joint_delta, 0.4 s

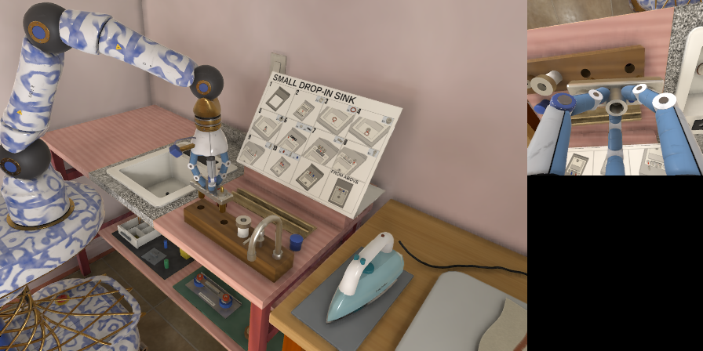R joints 54 18 2 94 -1 66 -104, 341 -366 857, 1 -2 -100, 61 79 -1, 19, tips 0 -16 145, 16 8 146, -15 9 146. Torso joints 329. Base. Camera -181 -942 1340, 68 53 -51, 65 -76 6

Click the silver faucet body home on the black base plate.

R440441492570504434715485t500520488i471486480m529484479 B500500500
